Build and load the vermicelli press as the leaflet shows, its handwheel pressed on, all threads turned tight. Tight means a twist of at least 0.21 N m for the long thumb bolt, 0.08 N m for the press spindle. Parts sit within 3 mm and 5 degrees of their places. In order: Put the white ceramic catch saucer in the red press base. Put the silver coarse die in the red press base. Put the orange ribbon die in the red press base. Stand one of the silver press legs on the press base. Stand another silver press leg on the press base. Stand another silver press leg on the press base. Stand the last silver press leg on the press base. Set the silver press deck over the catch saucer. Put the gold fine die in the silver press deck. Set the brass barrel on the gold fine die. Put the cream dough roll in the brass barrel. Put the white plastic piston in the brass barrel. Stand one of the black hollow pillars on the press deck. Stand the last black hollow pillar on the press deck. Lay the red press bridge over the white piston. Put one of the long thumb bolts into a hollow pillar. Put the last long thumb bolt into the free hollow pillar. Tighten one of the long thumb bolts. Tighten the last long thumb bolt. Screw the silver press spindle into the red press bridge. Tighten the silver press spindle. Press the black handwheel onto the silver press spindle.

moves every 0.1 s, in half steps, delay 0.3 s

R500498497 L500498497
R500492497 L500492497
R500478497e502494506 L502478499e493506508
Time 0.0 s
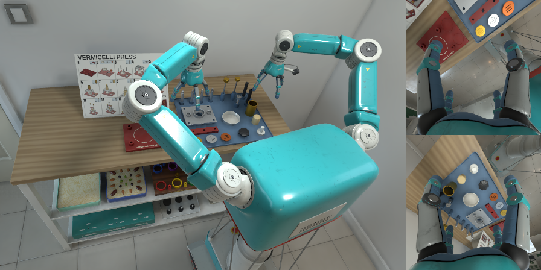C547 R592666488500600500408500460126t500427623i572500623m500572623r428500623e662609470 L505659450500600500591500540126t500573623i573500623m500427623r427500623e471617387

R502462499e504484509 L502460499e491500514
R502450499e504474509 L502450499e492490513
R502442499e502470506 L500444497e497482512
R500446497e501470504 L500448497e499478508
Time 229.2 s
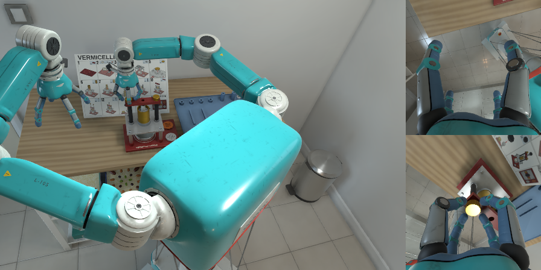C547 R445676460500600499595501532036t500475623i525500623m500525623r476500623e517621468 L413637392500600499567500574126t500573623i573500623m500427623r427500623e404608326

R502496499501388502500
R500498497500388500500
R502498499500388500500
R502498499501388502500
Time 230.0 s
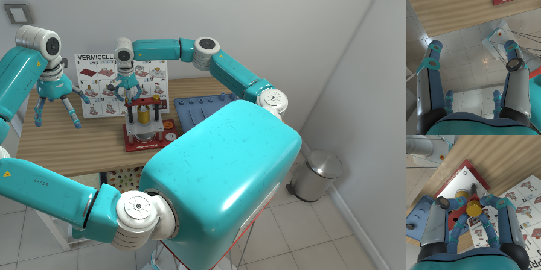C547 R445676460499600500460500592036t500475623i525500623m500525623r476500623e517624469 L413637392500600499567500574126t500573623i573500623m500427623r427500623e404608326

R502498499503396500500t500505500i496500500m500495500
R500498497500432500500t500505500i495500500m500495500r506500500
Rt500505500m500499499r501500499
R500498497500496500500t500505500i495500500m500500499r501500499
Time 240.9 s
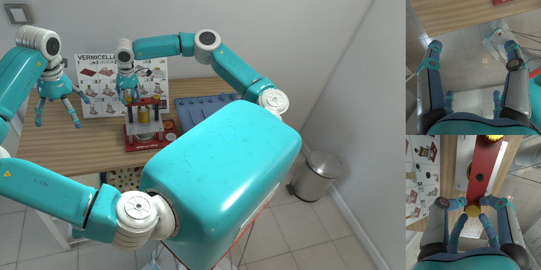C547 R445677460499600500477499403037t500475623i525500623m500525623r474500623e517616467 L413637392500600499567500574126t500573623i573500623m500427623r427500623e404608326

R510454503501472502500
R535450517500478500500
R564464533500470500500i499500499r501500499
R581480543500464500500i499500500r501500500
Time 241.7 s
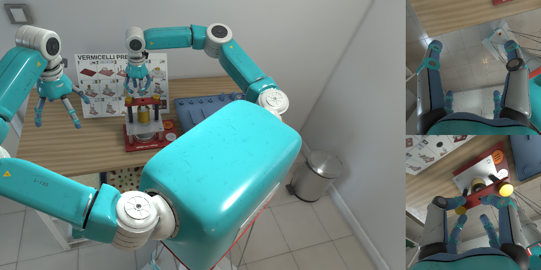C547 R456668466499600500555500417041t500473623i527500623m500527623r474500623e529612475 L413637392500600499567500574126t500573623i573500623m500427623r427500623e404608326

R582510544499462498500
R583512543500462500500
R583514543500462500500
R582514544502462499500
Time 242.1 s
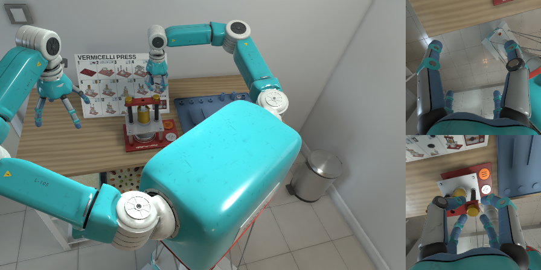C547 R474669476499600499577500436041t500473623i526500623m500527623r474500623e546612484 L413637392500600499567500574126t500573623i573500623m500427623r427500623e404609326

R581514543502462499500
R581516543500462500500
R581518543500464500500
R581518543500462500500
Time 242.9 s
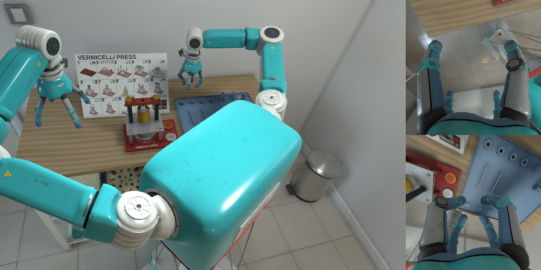C547 R509677495500600500599500487041t500473623i526500623m500527623r474500623e581616488 L413637392500600499567500574126t500573623i573500623m500427623r427500623e404609326

R581524543500462500500
R581524543502462499500
R578524542502462499500
R578526542500462500500
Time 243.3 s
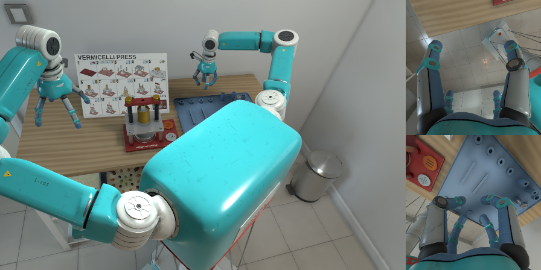C547 R525682504500600500599501515041t500473623i526500623m500527623r474500623e595616485 L414637392500600499567500574126t500573623i573500623m500427623r427500623e404608326

R577528541500462500500
R578530542500462500500
R578532542500462500500
R577534541500462500500
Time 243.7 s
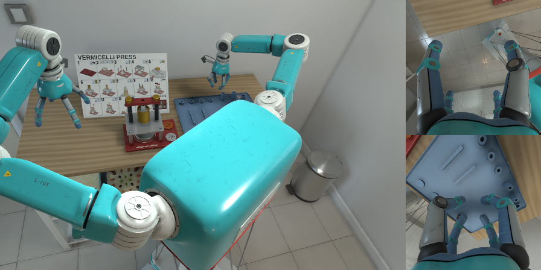C547 R542688514500600500591500541041t500473623i526500623m500527623r474500623e605617481 L413637392500600499567500574126t500573623i573500623m500427623r427500623e404608326

R576536539501460502500
R576540539503460500500
R569544536502462499500
R553546528500468500500
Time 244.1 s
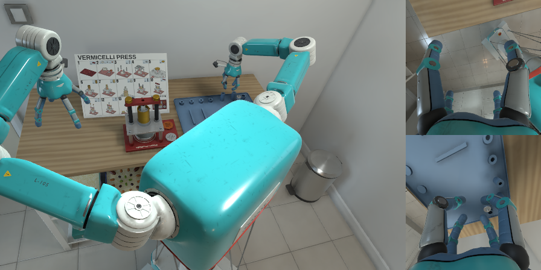C547 R559696523500600500576500565041t500473623i526500623m500527623r474500623e610618478 L413637392500600499567500574126t500573623i573500623m500427623r427500623e404608326

R537546520500474500500
R519532509502484499500
R506518501
R500506497500498500500
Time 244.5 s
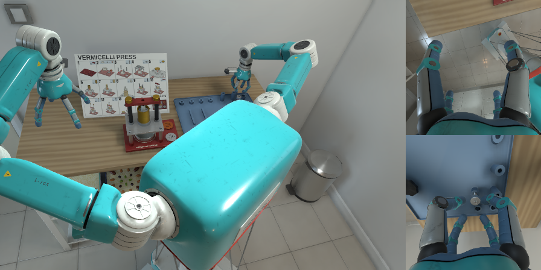C547 R572704530500600500558500581041t500473623i526500623m500527623r474500623e612621478 L414637392500600499567500574126t500573623i573500623m500427623r427500623e404608326

hold
hold
hold
hold
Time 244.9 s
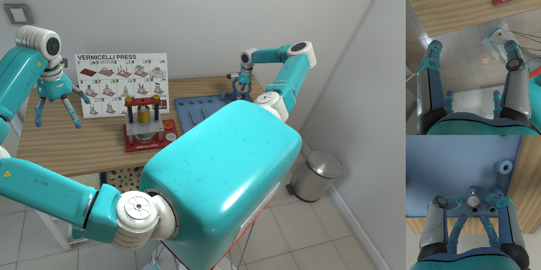C547 R575711532500600501550499587041t500473623i526500623m500527623r474500623e611623479 L413637392500600499567500574126t500573623i573500623m500427623r427500623e404608326

R500510500
R499524498
R500532497
R502530499501500502500t500503500i496500500m500496500r504500500e490510507
R502526499i495500500r505500500e489504505
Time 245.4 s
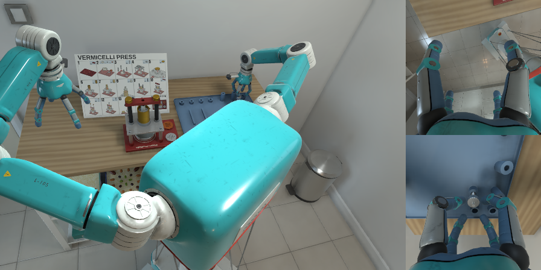C547 R575713532500600500550500587041t500473623i526500623m500527623r474500623e611623479 L413637392500600499567500574126t500573623i573500623m500427623r427500623e404608326

R500518500t500504501i495500500m500496501r505500500e490508507
Rt500504501i495500500m500495500r505500500
Rt500504500i495500500m500495500r505500500
Rt500505500i495500500m500494500r505500500
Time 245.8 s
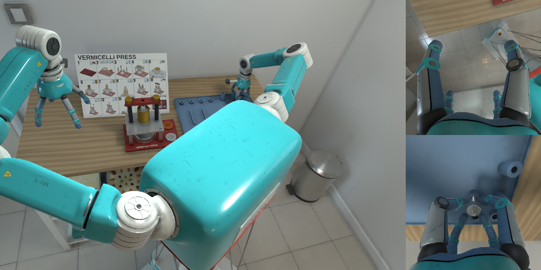C547 R575719532500600501550500587035t500476623i523500623m500524623r477500623e609625481 L413637392500600499567500574126t500573623i573500623m500427623r427500623e404609326

Rt500506500i494500500m500495500r506500500
R502498499t500505500i494500500m500495500r503500500
Rt500505499i499500499m500499499r501500499
Rt500504498i492500496m500493497r508500496
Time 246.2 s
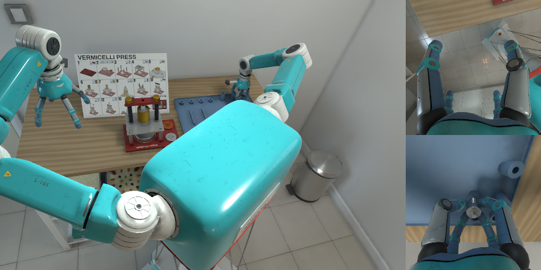C547 R575720532500600501550500587025t500481623i518500624m500519624r482500624e608626481 L413637392500600499567500574126t500573623i573500623m500427623r427500623e404608326

Rt500508496i486500493m500486493r515500493
Rt500511494i481500490m500481490r519500490
R500500500m500482491
hold
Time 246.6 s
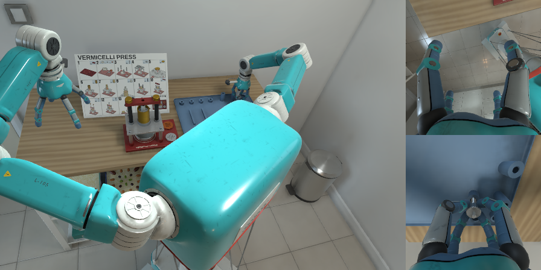C547 R575720532500600501550500587022t500483623i517500624m500518623r482500623e608626481 L413637392500600499567500574126t500573623i573500623m500427623r427500623e404608326

hold
hold
R502478499
R498456497500498500500
R483430490501490502500
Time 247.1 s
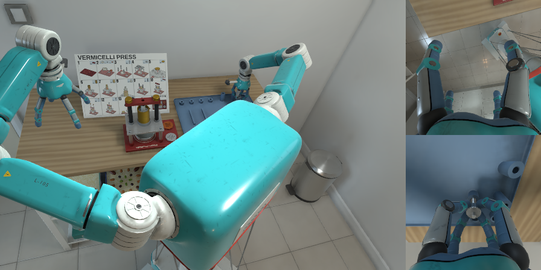C547 R575720532500600501550500587020t500484623i517500623m500517623r483500623e608626481 L413637392500600499567500574126t500573623i573500623m500427623r427500623e404608326

R465416479500478500500
R444416464500468500500
R428426456500464500500
R419436453500462500500
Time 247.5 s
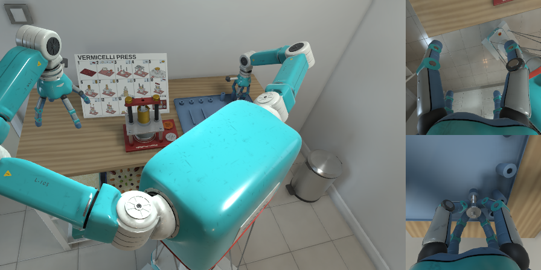C547 R574712531499600501547499588020t500484623i517500623m500517623r483500623e611622479 L414637392500600499567501574126t500573623i573500623m500427623r427500623e404608326

R413440449498462501500
R412444448498462501500
R414446447500462500500
R414448447500462500500
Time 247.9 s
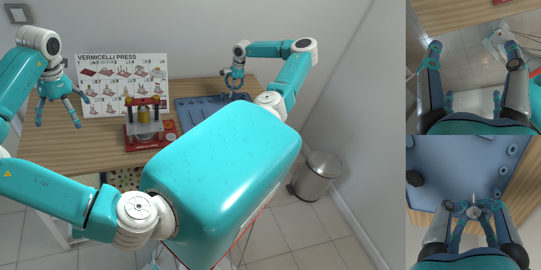C547 R559697523500600501523499597020t500484623i517500623m500517623r483500623e611618478 L413637392500600499567501574126t500573623i573500623m500427623r427500623e404608326

R412450448500462500500e451492521
R411452446500462500500
R410452444500460500500
R411454446497462500500
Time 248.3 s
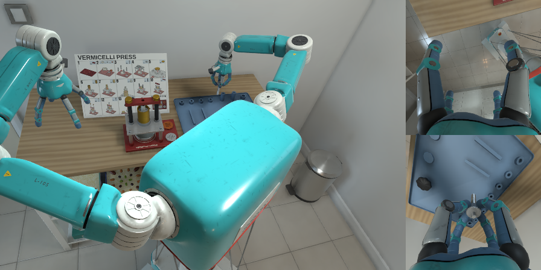C547 R543687513499600501498499600020t500484623i517500623m500517623r483500623e605617481 L413637392500600499567501574126t500573623i573500623m500427623r427500623e404608326

R409454447498462501500
R409456447500462500500
R410458444500462500500i482501491r517501492e414490511
R410458444500462500500e412486505
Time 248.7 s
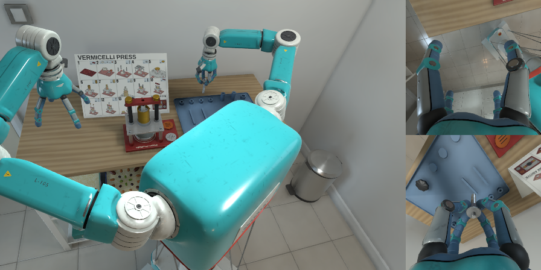C547 R521676500500600500466500594020t500484623i517500623m500517623r483500623e592616485 L413637392500600499567501574126t500573623i573500623m500427623r427500623e404609326

R410460444500462500500e408490500
R407462444500462503500e406490494
R407464444500462503500
R407466444501462502500
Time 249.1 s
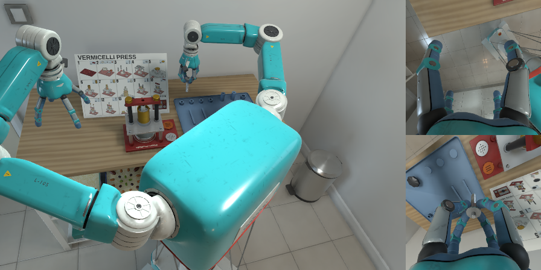C547 R501667489500600500441500581020t500484623i516500623m500517623r483500623e574614488 L413637392500600499567501574126t500573623i573500623m500427623r427500623e404608326

R409470443500462500500
R407476444500462500500
R410482444501464502500i482501491r518501491
R426498453501470502500
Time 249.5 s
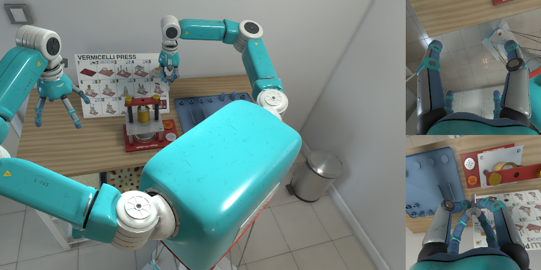C547 R481660477499600500421499561020t500484623i516500623m500517623r483500623e553612486 L413637392500600499567501574126t500573623i573500623m500427623r427500623e404608326

R448512466501476502500
R475518483500486500500
R494516495
hold
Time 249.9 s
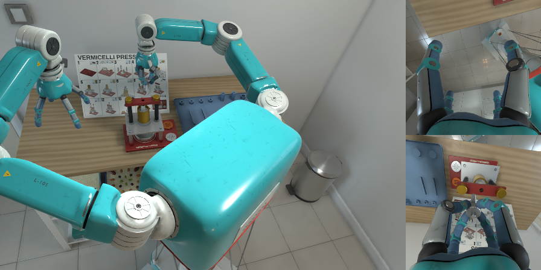C547 R462657466499600500408500538020t500484623i517500623m500517623r483500623e534612478 L413637392500600499567501574126t500573623i573500623m500427623r427500623e404608326

hold
hold
hold
hold
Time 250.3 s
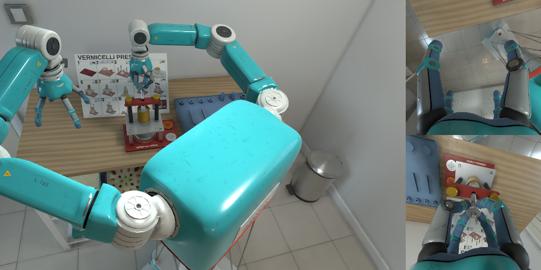C547 R458661464500600500405500532020t500484623i517500623m500517623r483500623e530614476 L413637392500600499567501574126t500573623i573500623m500427623r427500623e404608326

hold
Rt500511494i482501491m500483492r518501491
Ri482501491r518501491
Ri482501491r518501491
Ri482501490r518501491
Ri482501490r518501491
Ri482501491r518501491
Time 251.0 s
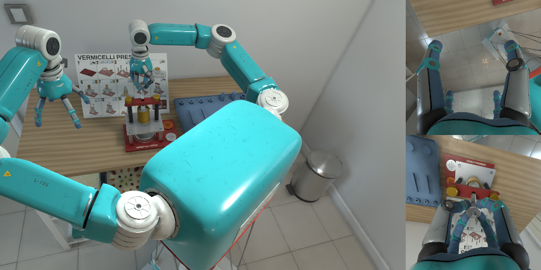C547 R458661464499600500405500533020t500484623i517500623m500517623r483500623e530614476 L413637392500600499567500574126t500573623i573500623m500427623r427500623e404608326

Ri483501491r517501491
Ri483501491r517501491
R502494499i483501491r518501491
Ri482502491r518502491
Ri482502491r518502491
Ri483502491r517502491
R502502499i482502491r517502491
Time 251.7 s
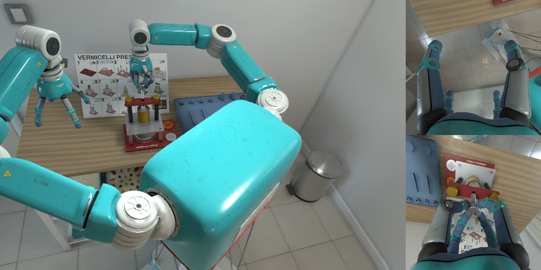C547 R458661464500600500405500533020t500484623i516500623m500517623r483500623e530614476 L413637392500600499567500574126t500573623i573500623m500427623r427500623e404608326

R500510500i482502491r518502491
R500514500i482502491r518502491
R500514500i482502491r517502491
R502512499i482502490r517502491
R502510499i482502490r517502491
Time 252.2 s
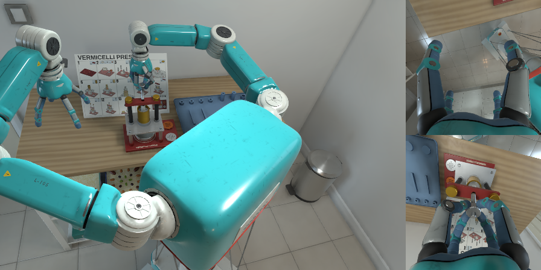C547 R458662464499600500405500533020t500484623i517500623m500517623r483500623e530615477 L413637392500600499567500574126t500573623i573500623m500427623r427500623e404608326

R502506499i482502491r518502491
R502502499i483502491r517502491
Ri483502491r517502491
Ri483502491r517502491
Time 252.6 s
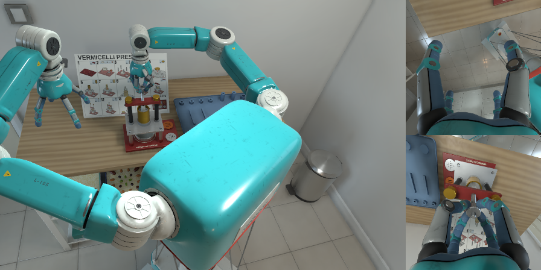C547 R458665464500600500405500533020t500484623i516500623m500517623r483500623e530616477 L413637392500600499567500574126t500573623i573500623m500427623r427500623e404608326

Ri483502491r518502491
R502498499t500508496i486502493m499486493r514502493
R502500499t500507497i488502495m499488495r512502495
R502502499t500505498i490502496m499490496r510502496
R502502499i490502496m500491496r509502496
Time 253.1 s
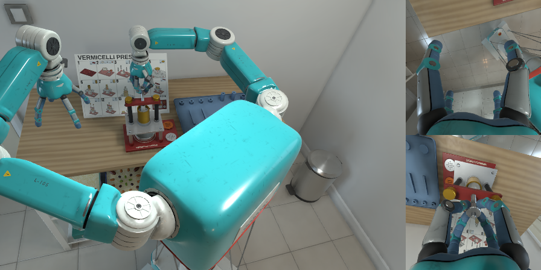C547 R458666464500600500405500533020t500484623i517500623m500517623r483500623e530617477 L413637392500600499567500574126t500573623i573500623m500427623r427500623e404608326

Rt500504498i491502496m500492497r508502497
R503502500i492502497m500493497r508502497
Ri492502497r507502497
Rt500504498i493502497r507502497
Ri493502497m500494498r507502498
R502502499500522500500t500507497i488502495m500489495r511502495
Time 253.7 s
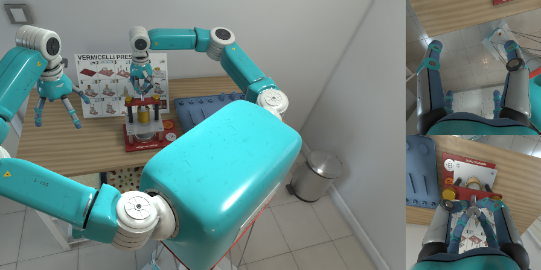C547 R458666464499600500405499533021t500483623i517500624m500518623r483500624e530617477 L413637392500600499567500574126t500573623i573500623m500427623r427500623e404608326

R502502499500564500500t500508496i487502493m500488494r513502494e502492499
R503502500500594500500i487502494m500487494r513502494
R503502500499606498500i487502493r512502494
R503502500499606498500i487502494r512502494
R503502500500608500500i487502494m500488495r512502495
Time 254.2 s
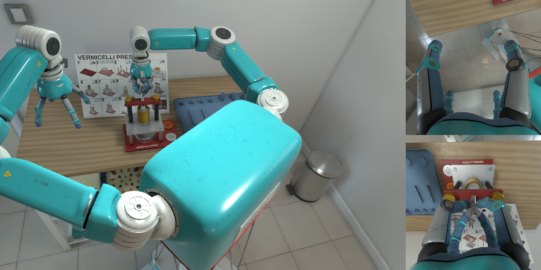C547 R458667464499600500414499551021t500483623i517500623m500517623r483500623e530616477 L413637392500600499567500574126t500573623i573500623m500427623r427500623e404608326

R503502500500608500500i487502495r512502495
R503502500499606498500i487502495r512502495e499486496
R503502500499606498500i487502494r512502495
R503502500500606500500i487502494r512502495
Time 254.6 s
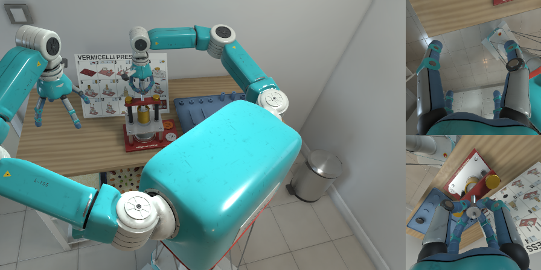C547 R458667464499600500484500599020t500483623i517500623m500517623r483500623e530615477 L413637392500600499567500574126t500573623i573500623m500427623r427500623e404608326

R503502500500608500500i487502494r513502495
R503502500499606498500i487502494r513502495
R503502500499606498500i487502494r513502495
R503502500500606500500i487502494r513502494
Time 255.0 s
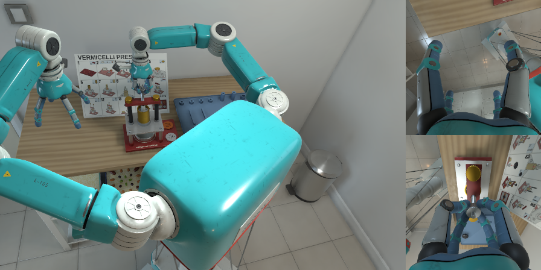C547 R458667464499600500558501582020t500483623i517500623m500517623r483500623e530612476 L413637392500600499567500574126t500573623i573500623m500427623r427500623e404608326

R503502500500606500500i487502494r513502494
R503502500499608498500i487502494r513502494e500484493
R503502500499608498500i487502494r513502494
R503502500500606500500i487502494r513502494
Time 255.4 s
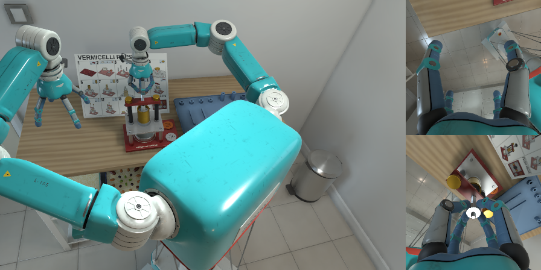C547 R458667464499600500596501528021t500483623i517500623m500517623r483500624e530610475 L413637392500600499567500574126t500573623i573500623m500427623r427500623e404608326

R503502500500606500500i487502494r513502494
R503502500499606498500i487502494r513502494
R503502500499608498500i487502494r513502494
R503502500500608497500t500507497i487502494r513502494
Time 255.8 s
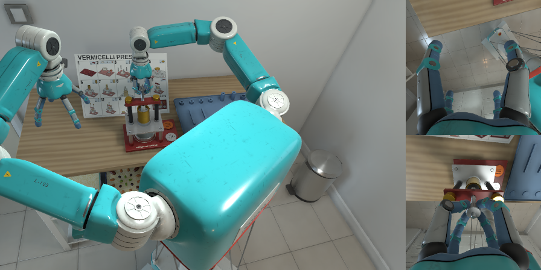C547 R458667464499600500583501444021t500483623i517500623m500517623r483500624e530606474 L413637392500600499567500574126t500573623i573500623m500427623r427500623e404609326

R503502500499608498500i487502494r513502494
R503502500500606500500i487502494r513502494e497480490
R503502500500606500500i487502494r513502494
R503502500499606498500i487502494r513502494
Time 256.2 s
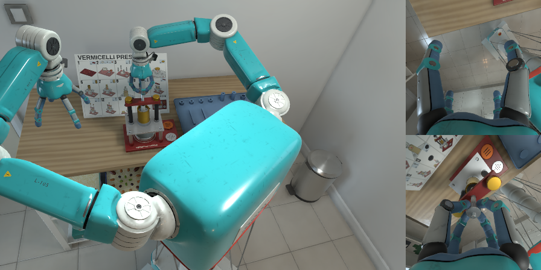C547 R458667464500600499519499402021t500483623i517500623m500517623r483500624e530604472 L413637392500600499567500574126t500573623i573500623m500427623r427500623e404609326

R503502500499606498500t500504498i493501497m500494497r507501497
R503502500500608497500t500501500i499500500m500499500r501500500
R502498499502584499500t500498500i501500500m500501500r498500500
R503492498500540500500t500497500i502500500m500502500r497500500
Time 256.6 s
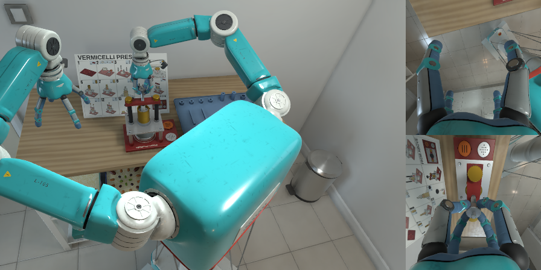C547 R458667464499600499445499416021t500484623i517500623m500517623r483500624e530600470 L413637392500600499567500574126t500573623i573500623m500427623r427500623e404608326

R503490498500486500500t500496500i503500500m500504500r496500500
R502492499500434500500t500495500i506500500m500505500r494500500
R500496497500400500500i505500499r495500499
R502496499500390500500r497500499
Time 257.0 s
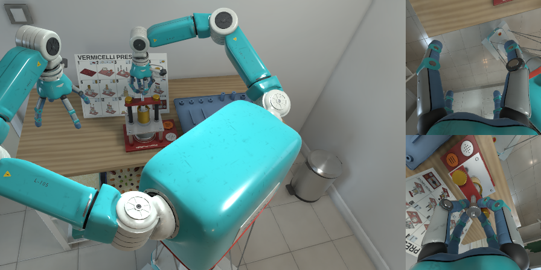C547 R458667464499600500414499449026t500481623i519500624m500520624r481500624e529596468 L413637392500600499567500574126t500573623i573500623m500427623r427500623e404609326

R502496499500388500500
R502496499501388502500
R502498499501388502500m500500499e501514509
R502498499500388500500
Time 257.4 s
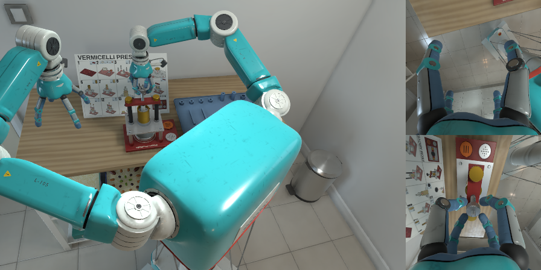C547 R458666464500600499468499405034t500477623i524500623m500524624r476500623e530600470 L413637392500600499567500574126t500573623i573500623m500427623r427500623e404608326

R502498496500388500500
R500498497500388500500
R502496499500388500500
R502496499501388502500
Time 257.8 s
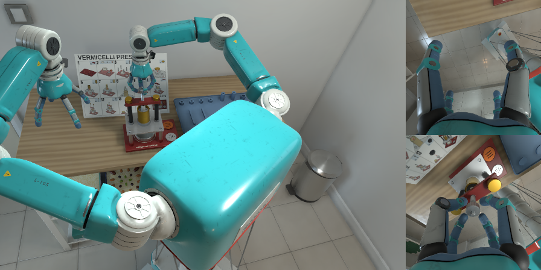C547 R458666464500600499548500413034t500477623i524500623m500524623r476500623e530603472 L413637392500600499567500574126t500573623i573500623m500427623r427500623e404608326

R502498499501388502500
R502498499500388500500
R502498499500388500500e500510503
R502496499498386501500
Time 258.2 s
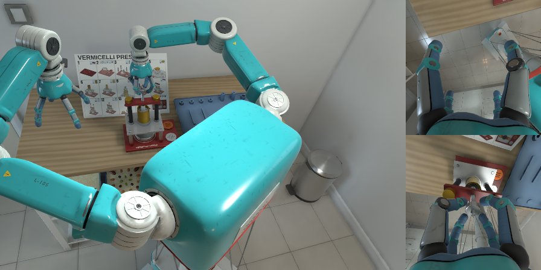C547 R458666464500600500597500476034t500477623i524500623m500524623r476500623e530607474 L413637392500600499567500574126t500573623i573500623m500427623r427500623e404608326

R502496496498388501500
R502498499501388502500
R502498499501388502500
R502496499500386500500
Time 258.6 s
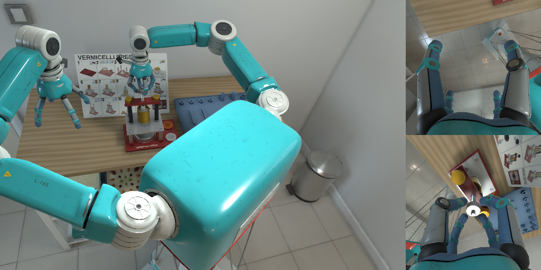C547 R458666464500600499583501556034t500477623i524500623m500524623r476500623e530610475 L413637392500600499567500574126t500573623i573500623m500427623r427500623e404609326

R503498498500388500500
R500498497501388502500e498504501
R502498499501388502500
R502496499500388500500
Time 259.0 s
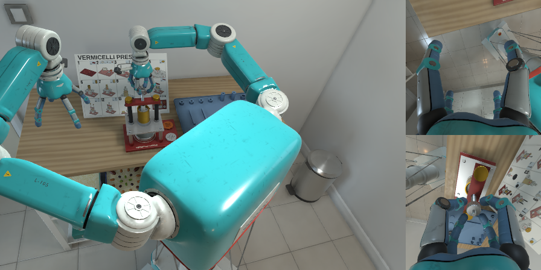C547 R458666464500600500515500599034t500477623i524500623m500524623r476500623e530613476 L413637392500600499567500574126t500573623i573500623m500427623r427500623e404609326

R502498499500388500500
R502496499500388500500
R502496499501386502500t500504500i496500500m500496500r504500500
R502498499501386502500
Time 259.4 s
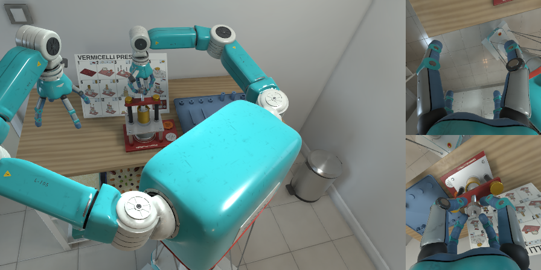C547 R458666464499600500438500578034t500477623i524500623m500524623r476500623e530615477 L413637392500600499567501574126t500573623i573500623m500427623r427500623e404608326

R502498499500414500500t500504500m500496500r504500500
R502496499500456500500t500504500i496500500m500496500r505500500
R500496497t500504500i496500500m500496500
Rt500504500i496500500m500496500r505500500
